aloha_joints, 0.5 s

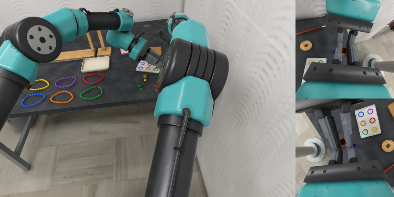R joints -13 65 50 22 63 91, 796 6 917, -2 65 -76, 100 3 0, 17. L joints -5 63 52 44 67 77, 795 33 939, 3 -87 -50, -100 -3 -1, 17. Camera 168 -217 1431, 61 29 -74, 37 -93 -6
[-0.092, 1.094, 0.904, 0.772, 1.164, 1.352, 0.18, -0.218, 1.137, 0.868, 0.392, 1.107, 1.590, 0.18]

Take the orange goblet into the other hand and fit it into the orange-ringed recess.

[-0.092, 1.094, 0.904, 0.772, 1.164, 1.352, 0.17, -0.218, 1.137, 0.867, 0.392, 1.107, 1.590, 0.30]
